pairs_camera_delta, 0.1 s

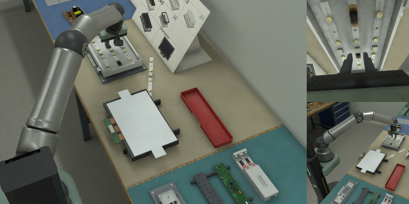R -178 -245 1784, -15 40 90, -90 32 -29, 27. Base. Camera 1220, 0 -67 -74

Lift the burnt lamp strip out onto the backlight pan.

position x=+0 y=+14 z=+16 rotation rx=+0.1 ry=+0.0 rz=+0.0 | base forward=+0 left=+0 turn_left=+0.0
